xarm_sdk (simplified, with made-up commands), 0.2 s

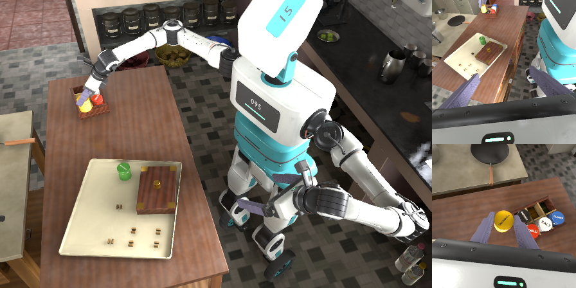R 518 -647 158, 42 -41 -81, -70 -71 0, 49. L 340 234 337, 3 -76 -65, -100 -3 0, 128. Base. Camera 819 601 1164, -44 -52 -74, -79 62 3
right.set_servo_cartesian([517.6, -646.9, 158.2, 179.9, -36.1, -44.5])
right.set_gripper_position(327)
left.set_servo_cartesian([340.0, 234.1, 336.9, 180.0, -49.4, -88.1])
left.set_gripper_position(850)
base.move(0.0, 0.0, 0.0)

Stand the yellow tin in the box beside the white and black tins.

right.set_servo_cartesian([505.2, -700.5, 159.1, 179.9, -36.6, -49.4])
right.set_gripper_position(288)
left.set_servo_cartesian([339.9, 234.4, 336.8, 180.0, -49.4, -88.1])
